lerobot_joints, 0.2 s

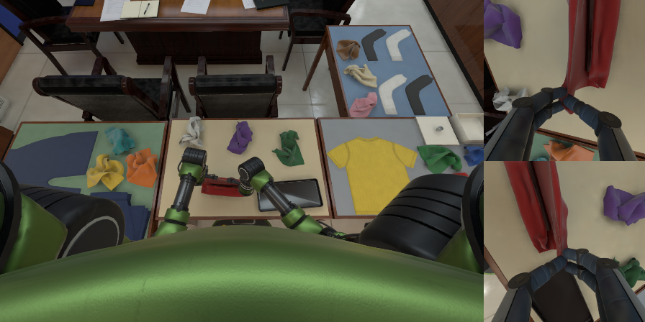R joints -39 -12 99 18 -98 50, 326 -20 908, 34 0 -94, 92 -20 33, 0, tips 0 -5 142, 12 6 144, -12 7 144. L joints -10 -15 102 -4 -107 -1, 369 186 908, 34 0 -94, -92 21 -33, 0, tips 0 7 143, 12 -6 145, -12 -6 145. Torso joints 828. Base. Head 0 69. Camera 88 0 1808, 36 0 -93, 0 -100 0
{"right_j1.pos": -38.6, "right_j2.pos": -12.0, "right_j3.pos": 99.4, "right_j4.pos": 18.1, "right_j5.pos": -97.6, "right_j6.pos": 49.7, "right_grip.pos": 0, "right_thumb_x.pos": 0.0, "right_thumb_y.pos": -5.5, "right_thumb_z.pos": 142.3, "right_index_x.pos": 11.5, "right_index_y.pos": 6.2, "right_index_z.pos": 144.3, "right_middle_x.pos": -11.5, "right_middle_y.pos": 6.7, "right_middle_z.pos": 144.4, "left_j1.pos": -10.0, "left_j2.pos": -14.7, "left_j3.pos": 101.6, "left_j4.pos": -4.3, "left_j5.pos": -107.3, "left_j6.pos": -1.2, "left_grip.pos": 0, "left_thumb_x.pos": 0.0, "left_thumb_y.pos": 6.7, "left_thumb_z.pos": 142.8, "left_index_x.pos": 11.5, "left_index_y.pos": -5.7, "left_index_z.pos": 145.1, "left_middle_x.pos": -11.5, "left_middle_y.pos": -5.6, "left_middle_z.pos": 144.9, "t1.pos": 828.4, "forward.pos": 0.0, "left.pos": 0.0, "turn_left.pos": 0.0, "pan.pos": 0.0, "tilt.pos": 68.7}

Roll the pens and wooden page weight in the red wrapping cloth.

{"right_j1.pos": -39.4, "right_j2.pos": -12.8, "right_j3.pos": 99.8, "right_j4.pos": 17.8, "right_j5.pos": -96.8, "right_j6.pos": 49.8, "right_grip.pos": 0, "right_thumb_x.pos": 0.0, "right_thumb_y.pos": 0.4, "right_thumb_z.pos": 139.4, "right_index_x.pos": 11.5, "right_index_y.pos": 1.6, "right_index_z.pos": 142.9, "right_middle_x.pos": -11.5, "right_middle_y.pos": 2.6, "right_middle_z.pos": 142.7, "left_j1.pos": -10.1, "left_j2.pos": -15.9, "left_j3.pos": 102.4, "left_j4.pos": -4.0, "left_j5.pos": -106.4, "left_j6.pos": 0.0, "left_grip.pos": 0, "left_thumb_x.pos": 0.0, "left_thumb_y.pos": 0.0, "left_thumb_z.pos": 139.8, "left_index_x.pos": 11.5, "left_index_y.pos": 0.2, "left_index_z.pos": 142.7, "left_middle_x.pos": -11.5, "left_middle_y.pos": -1.0, "left_middle_z.pos": 142.9, "t1.pos": 828.4, "forward.pos": 0.0, "left.pos": 0.0, "turn_left.pos": 0.0, "pan.pos": 0.0, "tilt.pos": 68.7}
